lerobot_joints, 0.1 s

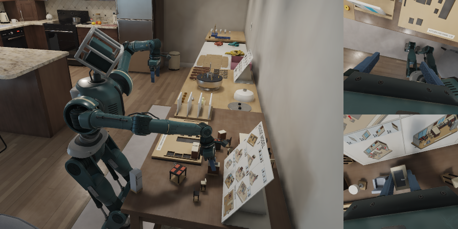R joints 96 12 -119 49 -77 59 37, 675 -133 49, 30 1 -95, 0 -100 -1, 33. L joints 19 119 17 123 -45 102 -142, 255 330 322, 0 0 -100, 0 -100 0, 110. Torso joints 371. Base. Camera 663 -1172 855, -17 87 -46, 98 20 1
{"right_j1.pos": 96.5, "right_j2.pos": 11.6, "right_j3.pos": -118.8, "right_j4.pos": 48.9, "right_j5.pos": -77.0, "right_j6.pos": 59.3, "right_j7.pos": 36.5, "right_grip.pos": 30, "left_j1.pos": 19.1, "left_j2.pos": 119.3, "left_j3.pos": 17.4, "left_j4.pos": 123.0, "left_j5.pos": -44.9, "left_j6.pos": 102.4, "left_j7.pos": -142.1, "left_grip.pos": 100, "t1.pos": 371.4, "forward.pos": 0.0, "left.pos": 0.0, "turn_left.pos": 0.0}

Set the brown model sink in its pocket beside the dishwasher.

{"right_j1.pos": 100.0, "right_j2.pos": 12.1, "right_j3.pos": -118.3, "right_j4.pos": 49.9, "right_j5.pos": -75.4, "right_j6.pos": 62.1, "right_j7.pos": 36.1, "right_grip.pos": 25, "left_j1.pos": 19.1, "left_j2.pos": 119.3, "left_j3.pos": 17.4, "left_j4.pos": 123.0, "left_j5.pos": -44.9, "left_j6.pos": 102.5, "left_j7.pos": -142.1, "left_grip.pos": 100, "t1.pos": 371.4, "forward.pos": -0.1, "left.pos": 0.0, "turn_left.pos": 0.0}
